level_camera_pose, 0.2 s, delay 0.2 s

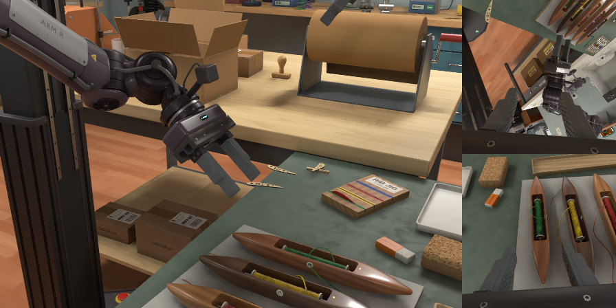R 17 321 664, 66 65 -39, -51 0 -86, 54. L 191 105 935, -60 63 -50, 16 -52 -84, 50. Camera 1245, 0 39 92, 100 -1 0
R504580416566565461449500414054 L548526484440563450516448416050

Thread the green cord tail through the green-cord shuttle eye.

R503575417566564461449500414054
